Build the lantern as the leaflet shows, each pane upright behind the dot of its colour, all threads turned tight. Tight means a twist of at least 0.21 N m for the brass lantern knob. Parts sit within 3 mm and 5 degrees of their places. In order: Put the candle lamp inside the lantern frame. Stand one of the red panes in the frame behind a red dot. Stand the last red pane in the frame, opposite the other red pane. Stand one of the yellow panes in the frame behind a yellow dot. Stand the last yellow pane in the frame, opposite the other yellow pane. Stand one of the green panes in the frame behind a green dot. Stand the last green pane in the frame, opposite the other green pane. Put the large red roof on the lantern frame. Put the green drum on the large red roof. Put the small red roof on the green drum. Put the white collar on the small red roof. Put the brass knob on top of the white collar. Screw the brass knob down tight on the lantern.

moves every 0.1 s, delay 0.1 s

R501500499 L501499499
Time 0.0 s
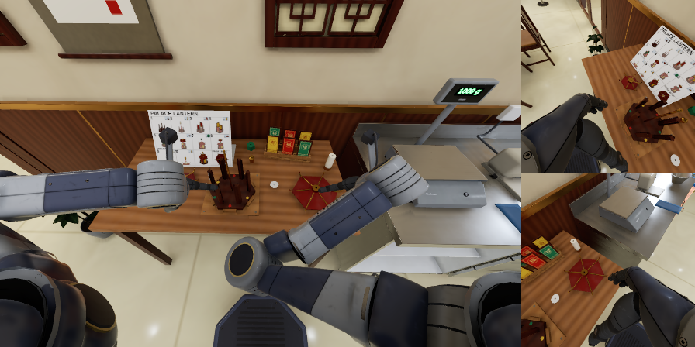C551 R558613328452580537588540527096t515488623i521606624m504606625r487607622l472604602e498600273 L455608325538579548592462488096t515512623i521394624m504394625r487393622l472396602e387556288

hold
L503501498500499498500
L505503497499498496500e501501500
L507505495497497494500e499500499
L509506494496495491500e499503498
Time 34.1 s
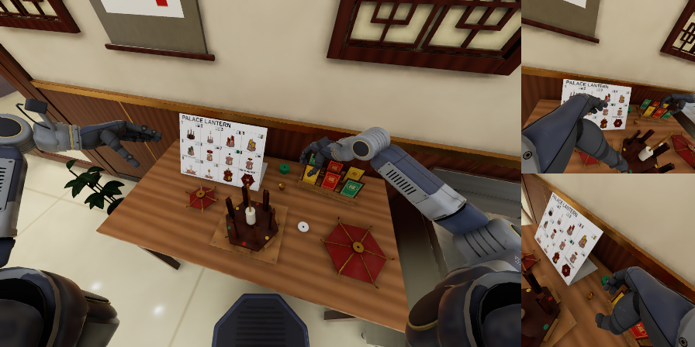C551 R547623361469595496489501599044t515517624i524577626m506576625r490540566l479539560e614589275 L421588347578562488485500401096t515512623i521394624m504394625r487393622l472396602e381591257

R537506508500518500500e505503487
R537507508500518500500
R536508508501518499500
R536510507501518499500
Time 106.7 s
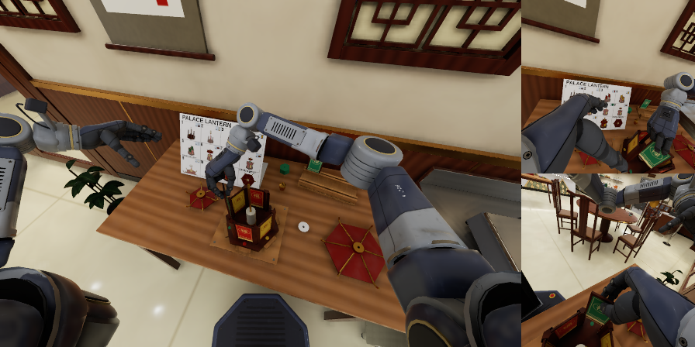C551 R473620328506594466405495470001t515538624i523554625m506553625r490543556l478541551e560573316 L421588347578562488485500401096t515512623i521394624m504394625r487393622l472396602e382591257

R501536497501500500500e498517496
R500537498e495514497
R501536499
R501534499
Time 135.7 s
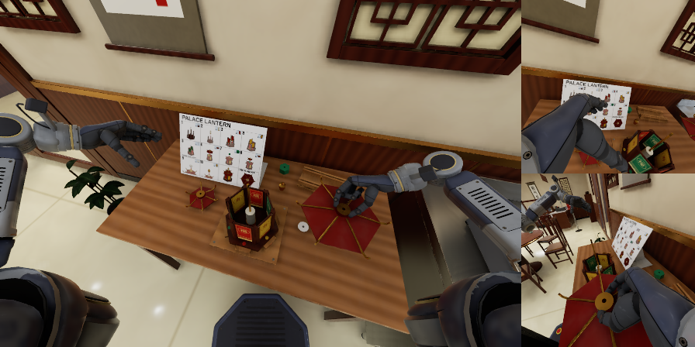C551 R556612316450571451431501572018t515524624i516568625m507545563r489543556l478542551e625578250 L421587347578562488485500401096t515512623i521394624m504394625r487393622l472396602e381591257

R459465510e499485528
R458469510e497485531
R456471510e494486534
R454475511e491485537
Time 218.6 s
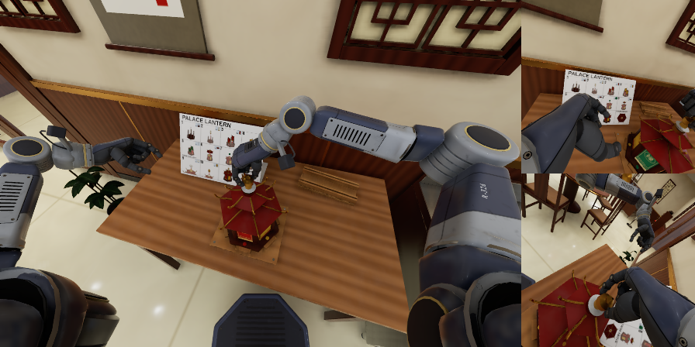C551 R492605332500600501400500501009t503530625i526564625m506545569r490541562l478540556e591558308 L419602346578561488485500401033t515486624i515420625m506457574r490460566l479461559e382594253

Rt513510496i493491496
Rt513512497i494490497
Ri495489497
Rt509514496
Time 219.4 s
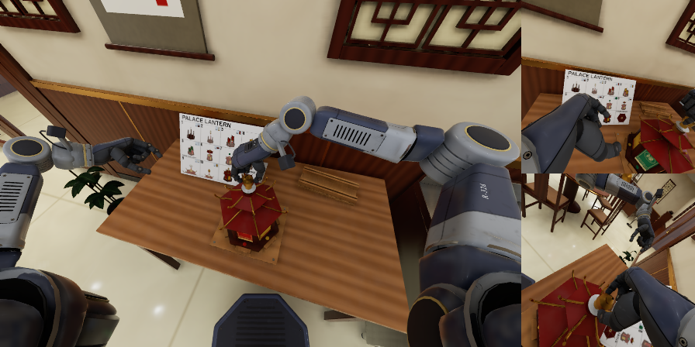C551 R492605332499600501400499501021t514522624i516572625m506545569r490541562l478540556e591558308 L419602346578561488485500401033t515486624i515420625m506457574r490460566l479461559e382593252

Rt486504500i514497500
Rt484508500i516493500
Rt489509500i510492500
Rt498510500i501491499
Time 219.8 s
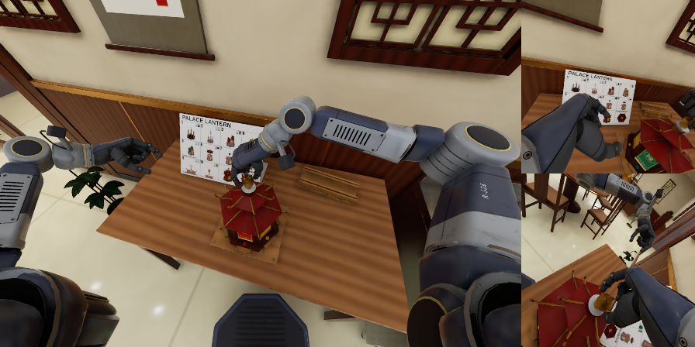C551 R492605332500600501400500501012t497528625i533566625m506545569r490541562l478540556e591558308 L419602346578561488485500401033t515486624i515420625m506457574r490460566l479461559e382594252

Rt507512500i495489498
Rt511513499i493488497
Rt511508500i494491498
Rt511507499i494491497
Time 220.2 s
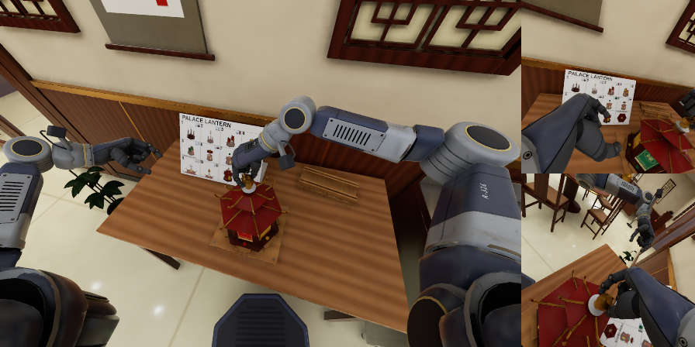C551 R492605332500600501400500501004t499534625i530561625m506545569r490541562l478540556e591558308 L419602346578561488485500401033t515486624i515420625m506457574r490460566l479461559e382593252

Rt512507499i494491497
Rt512507498i493492496
Rt512508498i492492496
Rt513510497i492491496
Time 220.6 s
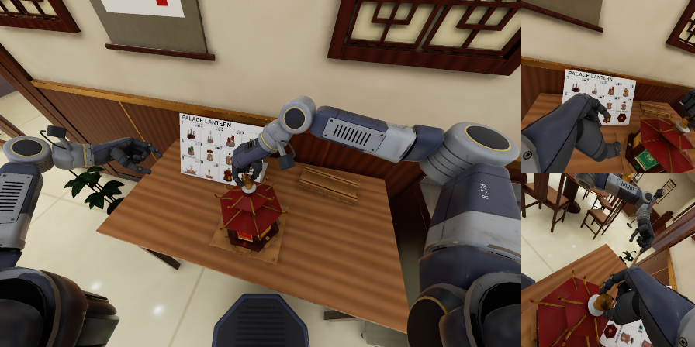C551 R492605332499600501400499501011t504529625i525565625m506545569r490541562l478540556e591558308 L419602346578561488485500401033t515486624i515420625m506457574r490460566l479461559e382593252

Rt513511497i493490497
Rt512512497i495489497
Rt510513496i497488496
Rt503499500i497502500
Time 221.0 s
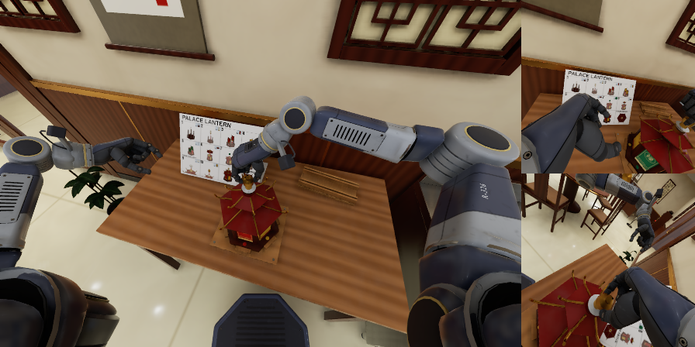C551 R492605332499600501400499501015t513526625i516567625m506545569r490541562l478540556e591558308 L419602346578561488485500401033t515486624i515420625m506457574r490460566l479461559e382593252

Rt502496500i499505500
Rt500496500i500505500
Rt496498500i505503500
Rt488502500i511498500
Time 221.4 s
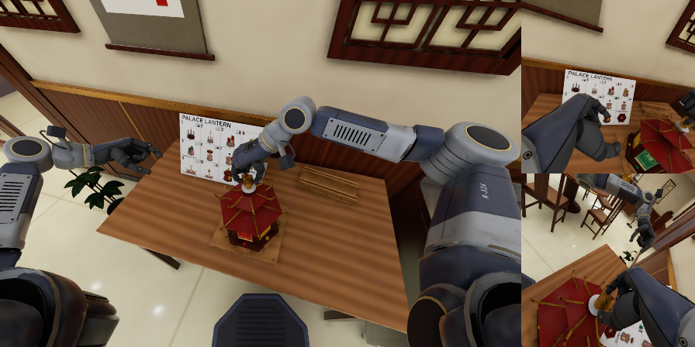C551 R492605332500600501400500501021t513522625i517572625m506545569r490541562l478540556e591558308 L419602346578561488485500401033t515486624i515420625m506457574r490460566l479461559e382594253

Rt484506500i515494500
Rt486509499i513492500
Rt495510499i506491499
Rt504511499i498489498
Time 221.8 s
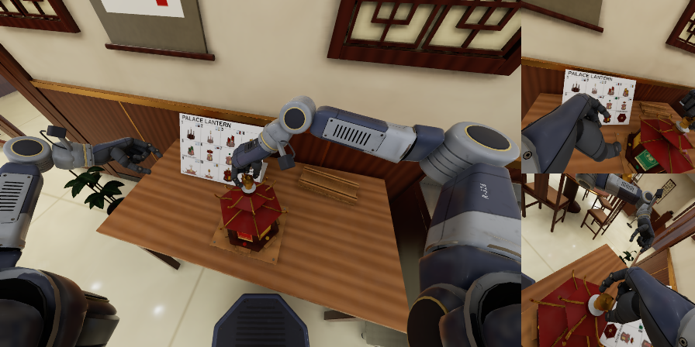C551 R492605332500600501400500501009t496531624i533564625m506545569r490541562l478540556e591558308 L419602346578561488485500401033t515486624i515420625m506457574r490460566l479461559e382594252

Rt510512499i493488497
Rt511508500i493491498
Rt511507500
Rt511507500i494492497
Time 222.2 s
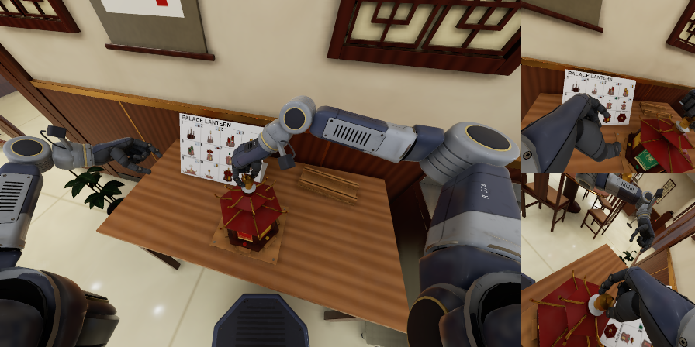C551 R492605332499600501400499501005t500533625i530562625m506545569r490541562l478540556e591558308 L419602346578561488485500401033t515486624i515420625m506457574r490460566l479461559e382593253

Rt512507498i494492496
Rt513508498i493492496
Rt513509497i492491496
Rt513510497i492491497
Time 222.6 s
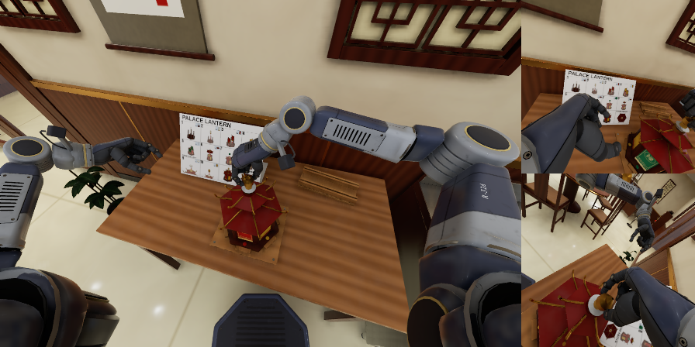C551 R492605332500600501400500501012t505528625i524565625m506545569r490541562l478540556e591558308 L419602346578561488485500401033t515486624i515420625m506457574r490460566l479461559e382593252

Rt513512497i494490497
Ri496489497
Rt505500500i497501500
Rt502497500i498503500
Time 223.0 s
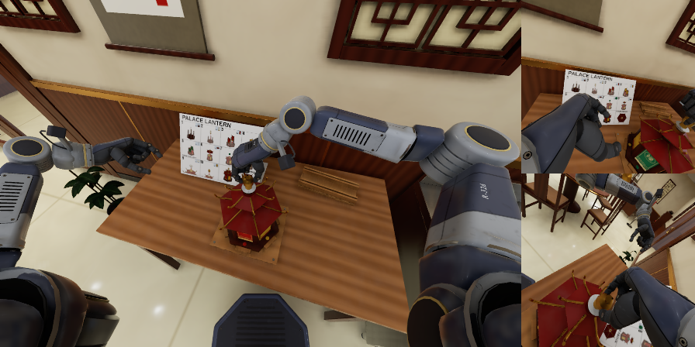C551 R492605332499600501400499501016t513526625i516568625m506545569r490541562l478540556e591558308 L419602346578561488485500401033t515486624i515420625m506457574r490460566l479461559e382593252

Rt501496500i499505500
Rt498497500i502503500
Rt492500500i509500500
Rt486504500i515496500
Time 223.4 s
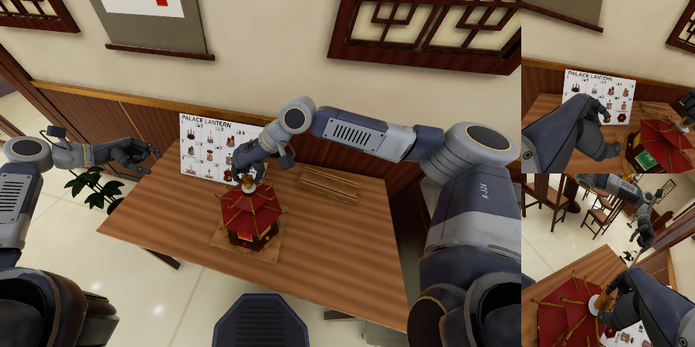C551 R492605332500600501400500501021t511522625i519572625m506545569r490541562l478540556e591558308 L419602346578561488485500401033t515486624i515420625m506457574r490460566l479461559e382594253

Rt485508499i515492499
Rt491509499i509492499
Rt500511500i500491499
Rt508512500i494489498
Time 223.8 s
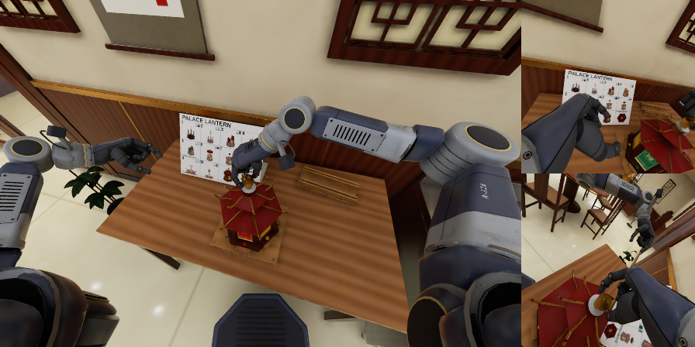C551 R492605332500600501400500501007t497532625i533562624m506545569r490541562l478540556e591558308 L419602346578561488485500401033t515486624i515420625m506457574r490460566l479461559e382594252

Rt510512499i493488497
Rt511508500i494491498
Rt511507499i494492497
Rt512507499i493492497
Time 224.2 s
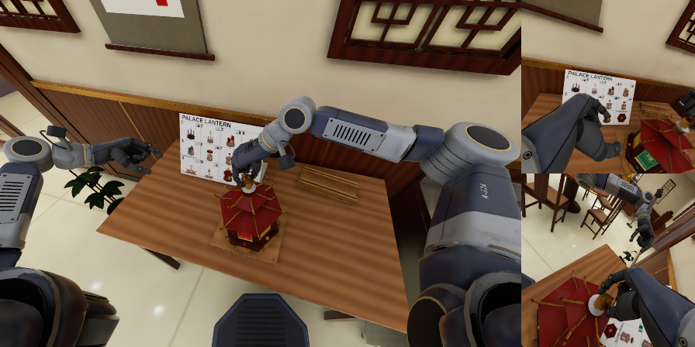C551 R492605332499600501400499501006t501532625i530562625m506545569r490541562l478540556e591558308 L419602346578561488485500401033t515486624i515420625m506457574r490460566l479461559e382593252

Rt512508498i493492496
Rt512509497i492492496
Rt513510497i493491497
Rt512511497i493490497
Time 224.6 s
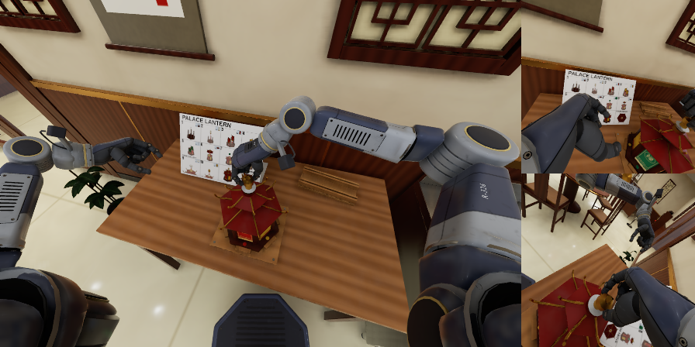C551 R492605332499600501400499501013t507528625i522566625m506545569r490541562l478540556e591558308 L419602346578561488485500401033t515486624i515420625m506457574r490460566l479461559e382593252

Rt511513497i495489497
Ri497488497
Rt503499499i498502500
Rt501496499i499505500
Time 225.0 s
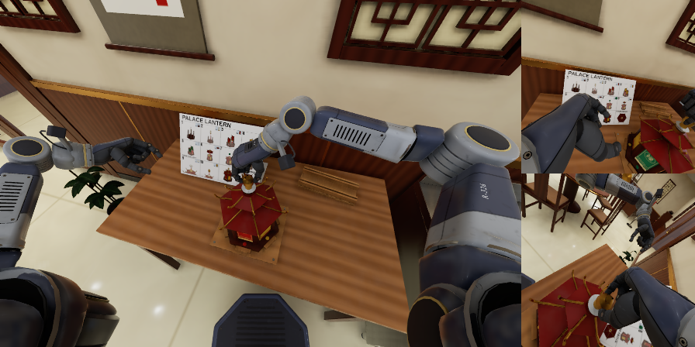C551 R492605332499600501400499501016t514526625i516568625m506545569r490541562l478540556e591558308 L419602346578561488485500401033t515486624i515420625m506457574r490460566l479461559e382593252

Rt500496499i501505499
Rt494498500i506502500
R501500499t487502500i512498500
Rt484507500i515493500
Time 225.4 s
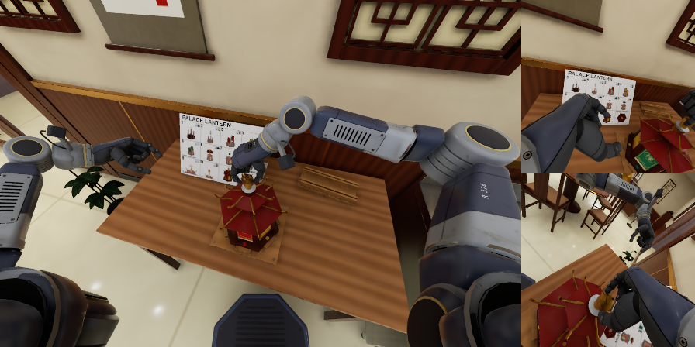C551 R492605332500600501400500501021t508523624i522571625m506545569r490541562l478540556e591558308 L419602346578561488485500401033t515486624i515420625m506457574r490460566l479461559e382594253

Rt488509500i512491500
Rt497510500i504491499
Rt505512499i496489498
Rt510513499i492488497
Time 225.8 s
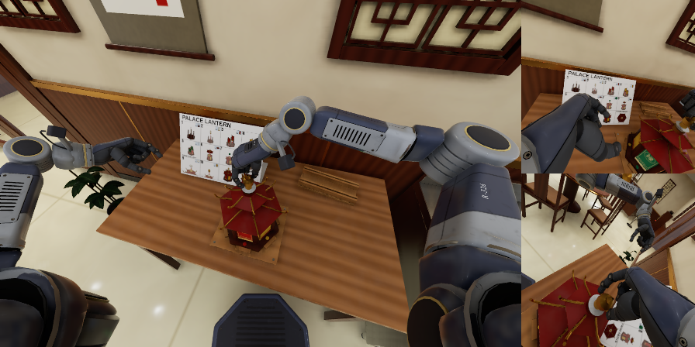C551 R492605332500600501400500501004t498533625i532561624m506545569r490541562l478540556e591558308 L419602346578561488485500401033t515486624i515420625m506457574r490460566l479461559e382594252

Rt511508500i494491498
Rt511507500i494492498
Rt512507499i494492497
Rt512507498i493492496
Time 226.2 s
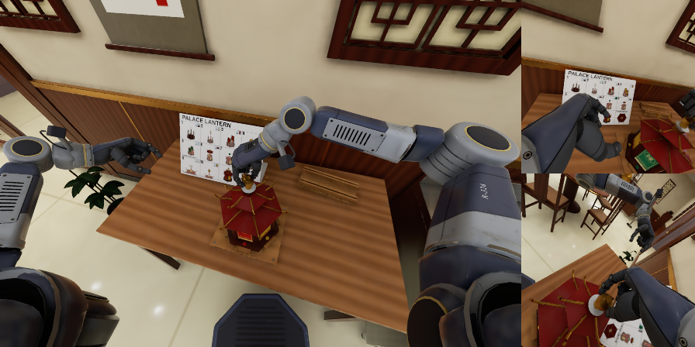C551 R492605332499600501400499501007t501532625i529562625m506545569r490541562l478540556e591558308 L419602346578561488485500401033t515486624i515420625m506457574r490460566l479461559e382593252

Rt513508498i493492496
Rt513510497i493491496
Rt513511497i493491497
Rt512512497i494490497
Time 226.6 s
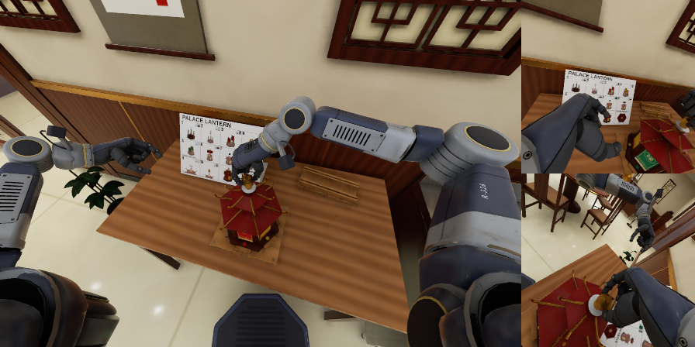C551 R492605332500600501400499501013t508527625i521566625m506545569r490541562l478540556e591558308 L419602346578561488485500401033t515486624i515420625m506457574r490460566l479461559e382593252

Ri495489497
Rt504500500i496501500
Rt502497499i498504500
Rt502496499i500505500
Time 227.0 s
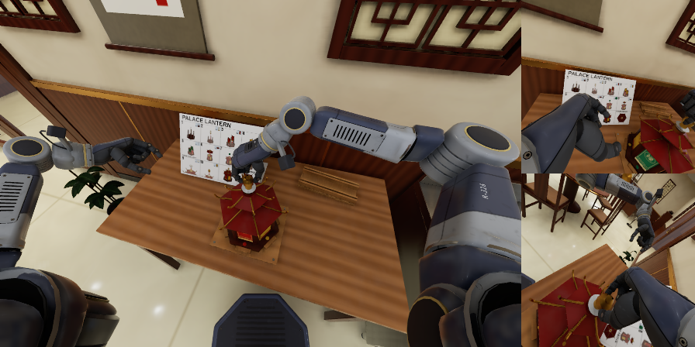C551 R492605332499600501400499501018t513524625i515569625m506545569r490541562l478540556e591558308 L419602346578561488485500401033t515486624i515420625m506457574r490460566l479461559e382594252

Rt497497500i504503500
Rt490501500i511500500
Rt484506500i515495500
Rt485509500i514492500
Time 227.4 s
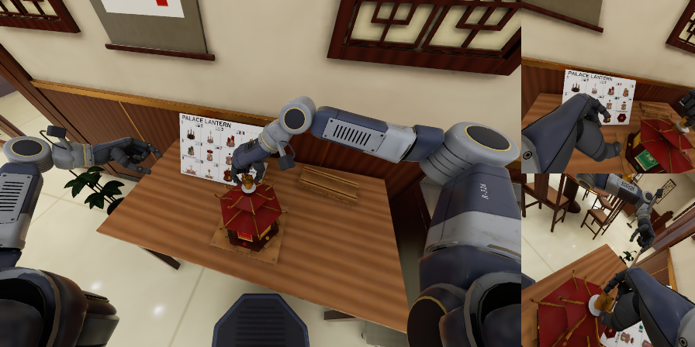C551 R492605332500600501400500501019t504524625i526570625m506545569r490541562l478540556e591558308 L419602346578561488485500401033t515486624i515420625m506457574r490460566l479461559e382594253

Rt493509500i507491499
Rt503511500i499490499
Rt509513499i493488497
Rt510512499i493488497
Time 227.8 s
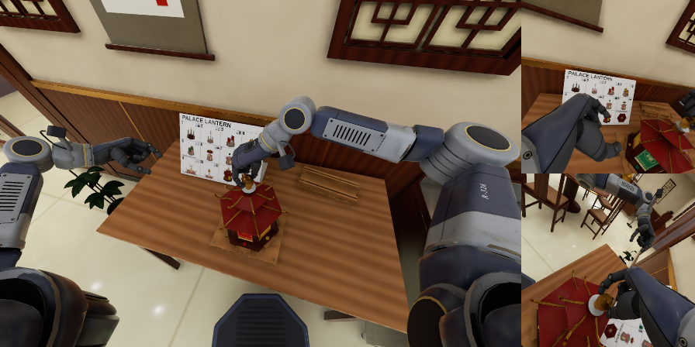C551 R492605332500600501400500501004t498534625i531561625m506545569r490541562l478540556e591558308 L419602346578561488485500401033t515486624i515420625m506457574r490460566l479461559e382594253

Rt511507500i494491497
Rt512506500i494492497
Rt512507499i492492497
Rt512508498i492492496
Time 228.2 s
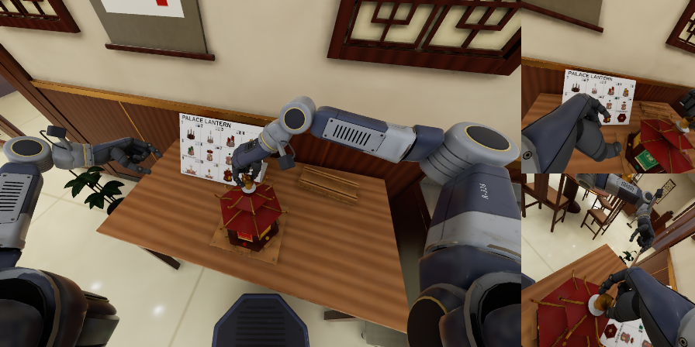C551 R492605332499600501400499501008t502531625i528563625m506545569r490541562l478540556e591558308 L419602346578561488485500401033t515486624i515420625m506457574r490460566l479461559e382593252

Rt513509497i493491496
Rt513511496i493491496
Rt512512496i494490496
Rt511513497i495489497
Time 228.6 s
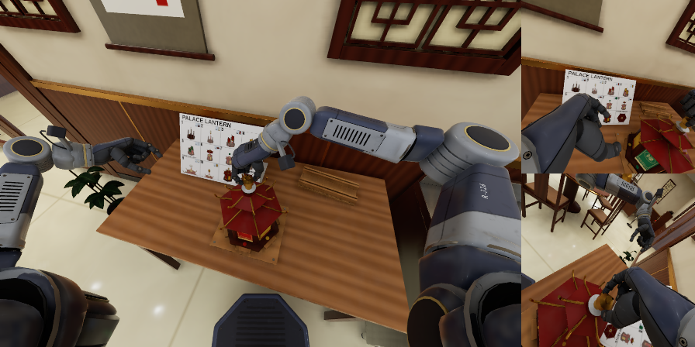C551 R492605332500600501400500501014t510527625i519567625m506545569r490541562l478540556e591558308 L419602346578561488485500401033t515486624i515420625m506457574r490460566l479461559e382593252

Ri497488497
Rt503498500i498503500
Rt500496499i499505500
Rt498496499i502505500
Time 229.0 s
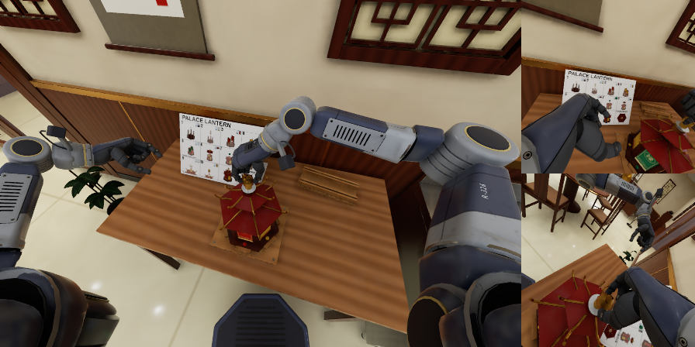C551 R492605332499600501400499501018t515524625i515570625m506545569r490541562l478540556e591558308 L419602346578561488485500401033t515486624i515420625m506457574r490460566l479461559e382593252

Rt492499500i507502500
Rt486503500i514497500
Rt484508500i515492500
Rt489509500i510491500
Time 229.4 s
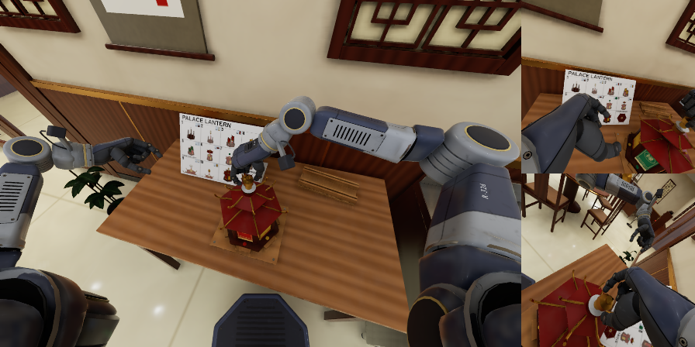C551 R492605332500600501400500501016t500525625i529569625m506545569r490541562l478540556e591558308 L419602346578561488485500401033t515486624i515420625m506457574r490460566l479461559e382594253

Rt499510500i502491499
Rt507512500i495489498
Rt511513499i493488497
Rt511508500i494491498
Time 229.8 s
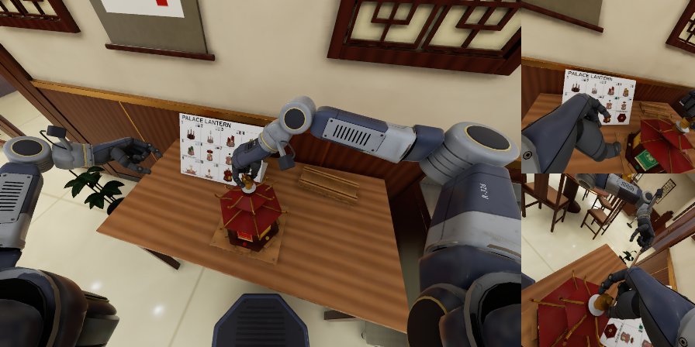C551 R492605332500600501400500501004t499534625i531561625m506545569r490541562l478540556e591558308 L419602346578561488485500401033t515486624i515420625m506457574r490460566l479461559e382594253

Rt511507499i494492497
Rt512507499i494492497
Rt512508498i493492496
Rt513509497i493492496
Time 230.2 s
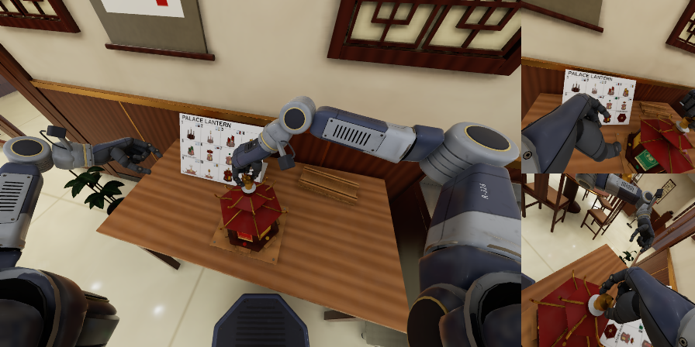C551 R492605332499600501400499501009t502530625i527563625m506545569r490541562l478540556e591558308 L419602346578561488485500401033t515486624i515420625m506457574r490460566l479461559e382593252

Rt513510497i492491496
Rt513511497i493490497
Rt511512497i494489497
Rt510513497
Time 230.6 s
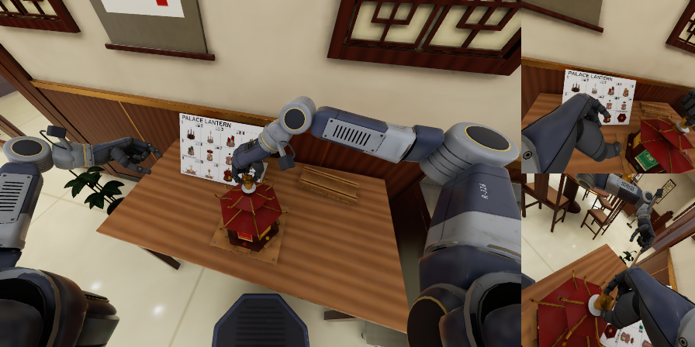C551 R492605332500600501400499501014t511527625i517567625m506545569r490541562l478540556e591558308 L419602346578561488485500401033t515486624i515420625m506457574r490460566l479461559e382593252

Rt504499500i498502500
Rt502496500i499504500
Rt500496499i500505499
Rt496498499i505503499
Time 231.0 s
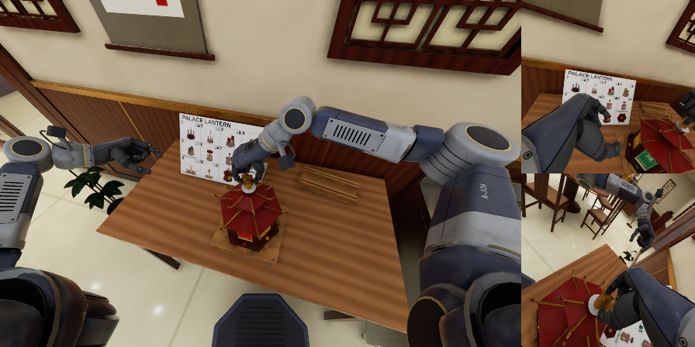C551 R492605332500600501400500501020t514523625i515571625m506545569r490541562l478540556e591558308 L419602346578561488485500401033t515486624i515420625m506457574r490460566l479461559e382594252

Rt488502500i511499500
Rt484506500i515494500
Rt486508500i513491501
Rt495509500i506491500
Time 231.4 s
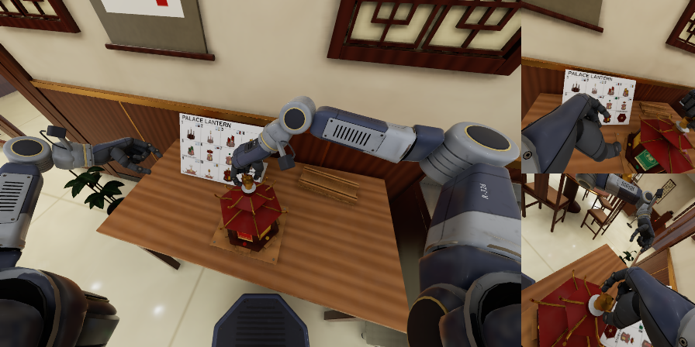C551 R492605332500600501400500501014t498527625i531567625m506545569r490541562l478540556e591558308 L419602346578561488485500401033t515486624i515420625m506457574r490460566l479461559e382594252

Rt504511500i498489499
Rt510513499i493488497
Rt511508500i493491497
Rt511507500
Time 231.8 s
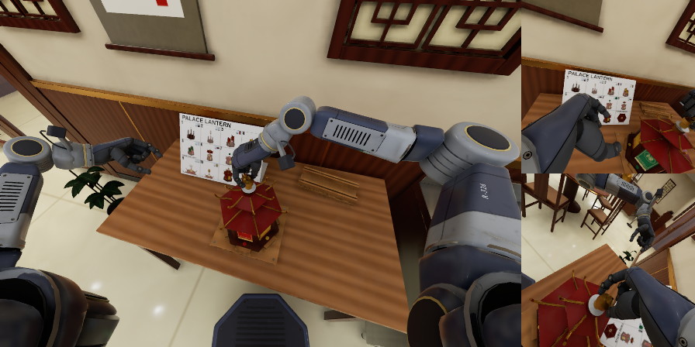C551 R492605332500600501400500501004t499533625i530561625m506545569r490541562l478540556e591558308 L419602346578561488485500401033t515486624i515420625m506457574r490460566l479461559e382594252

Rt511507499i494492497
Rt511508498i493492496
Rt512508497i493492496
Rt513509497i493491496
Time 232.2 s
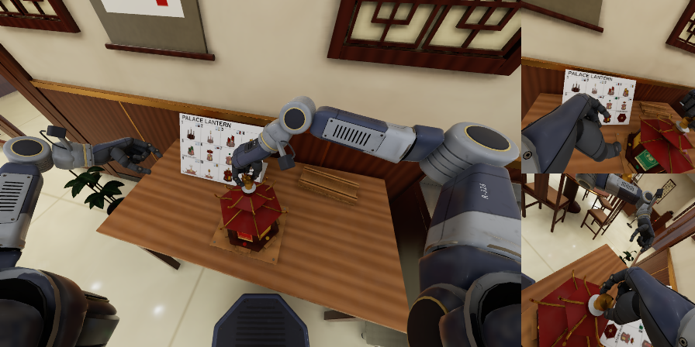C551 R492605332500600501400500501010t504529625i526564625m506545569r490541562l478540556e591558308 L419602346578561488485500401033t515486624i515420625m506457574r490460566l479461559e382593252

Rt513511497i493490497
Rt512512497i494490497
Ri495489497
Rt504500500i496501500
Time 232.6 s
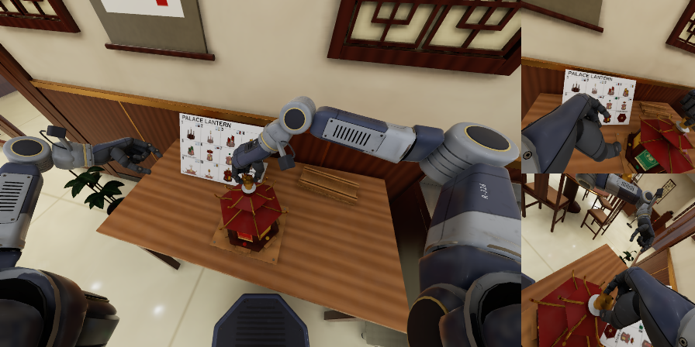C551 R492605332499600501400499501015t512526625i517567625m506545569r490541562l478540556e591558308 L419602346578561488485500401033t515486624i515420625m506457574r490460566l479461559e382593252

Rt502497500i498503500
Rt501496499i499505499
Rt498497499i503503499
R501500499t491500500i509501500
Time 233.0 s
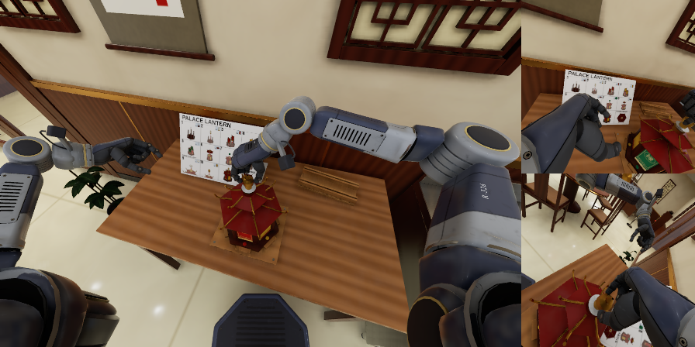C551 R492605332500600501400499501021t514522624i516572625m506545569r490541562l478540556e591558308 L419602346578561488485500401033t515486624i515420625m506457574r490460566l479461559e382593253

Rt485505500i514496500
Rt485509500i515492500
Rt491509500i509491500
Rt501510500i501491499
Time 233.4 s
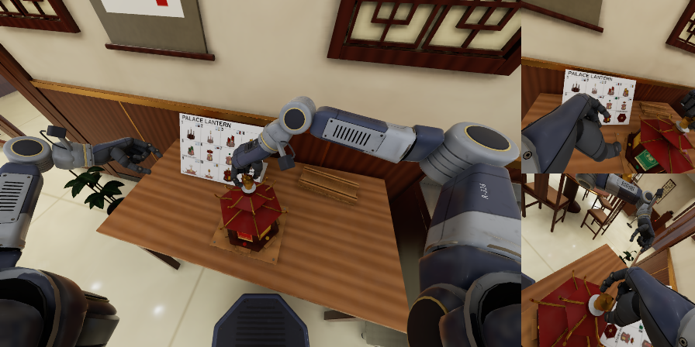C551 R492605332500600501400500501011t496529625i533565625m506545569r490541562l478540556e591558308 L419602346578561488485500401033t515486624i515420625m506457574r490460566l479461559e382594253

Rt508512500i494488498
Rt510512499i492488497
Rt511507500i494492498
Rt511507499i494492497
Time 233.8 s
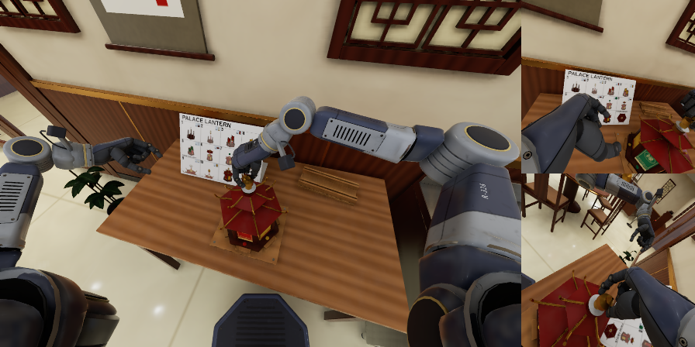C551 R492605332500600501400500501005t499533625i530561625m506545569r490541562l478540556e591558308 L419602346578561488485500401033t515486624i515420625m506457574r490460566l479461559e382593253

Rt512507499i494492497
Rt512508498i493492496
Rt513509497i493492496
Rt513510497i492491496
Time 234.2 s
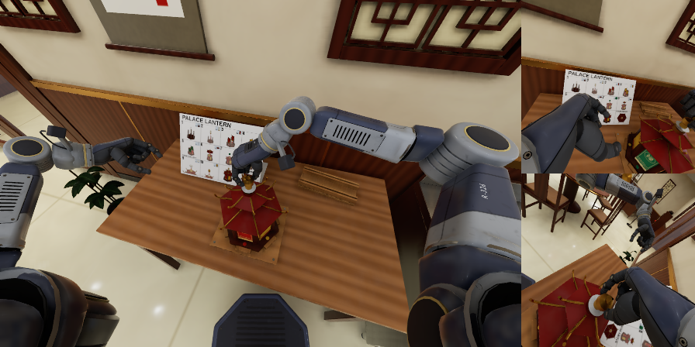C551 R492605332500600501400499501011t504529625i525565625m506545569r490541562l478540556e591558308 L419602346578561488485500401033t515486624i515420625m506457574r490460566l479461559e382593252

Rt513511497i493490497
Rt512513497i495489497
Ri497489497
Rt503499500i497502500
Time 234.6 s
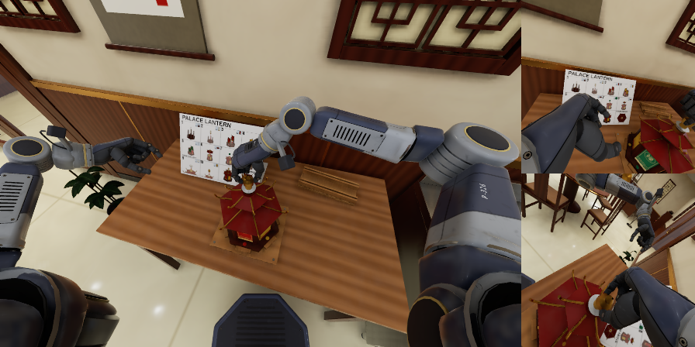C551 R492605332499600501400499501015t513526625i516567625m506545569r490541562l478540556e591558308 L419602346578561488485500401033t515486624i515420625m506457574r490460566l479461559e382593252

Rt502496499i499505500
Rt500496499i501505500
Rt494498500i506502500
Rt487502500i513498500
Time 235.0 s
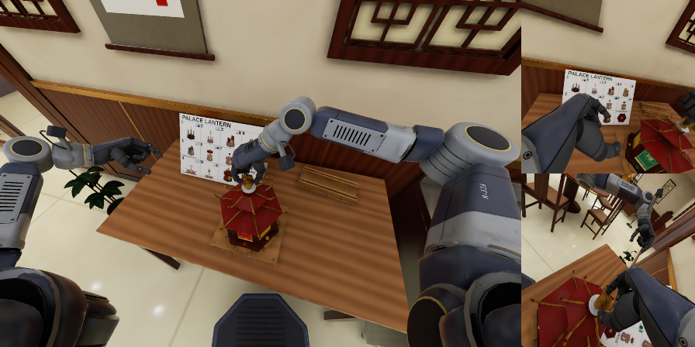C551 R492605332500600501400500501021t512522624i517572625m506545569r490541562l478540556e591558308 L419602346578561488485500401033t515486624i515420625m506457574r490460566l479461559e382594253

Rt484507500i516493500
Rt488509500i512491500
Rt496510500i503491499
Rt506512500i496489498
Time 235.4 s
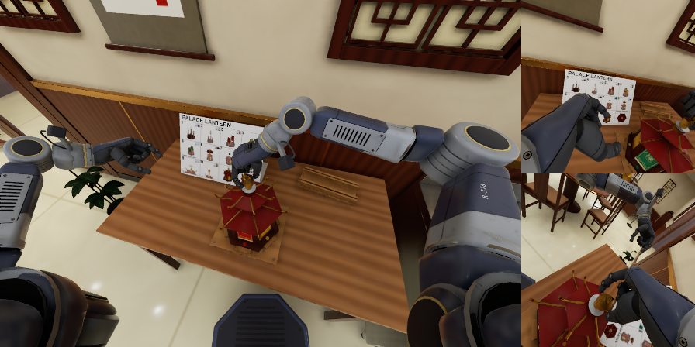C551 R492605332500600501400500501009t496530625i533563625m506545569r490541562l478540556e591558308 L419602346578561488485500401033t515486624i515420625m506457574r490460566l479461559e382594252

Rt510513499i492488497
Rt512508500i494491498
Ri494492497
Rt511507499i494492497
